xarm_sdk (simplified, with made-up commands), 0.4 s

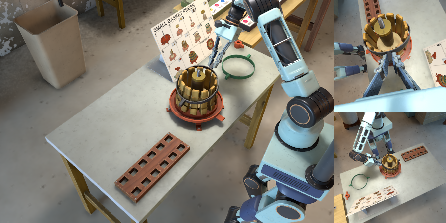R 461 -249 216, 11 54 -83, 98 -19 1, 14. Base. Camera 77 817 1176, 33 -56 -76, -87 -50 -1
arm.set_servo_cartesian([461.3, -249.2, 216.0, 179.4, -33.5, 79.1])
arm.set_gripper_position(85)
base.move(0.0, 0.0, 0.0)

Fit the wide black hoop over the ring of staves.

arm.set_servo_cartesian([459.0, -257.5, 182.4, 179.3, -38.1, 78.8])
arm.set_gripper_position(2)
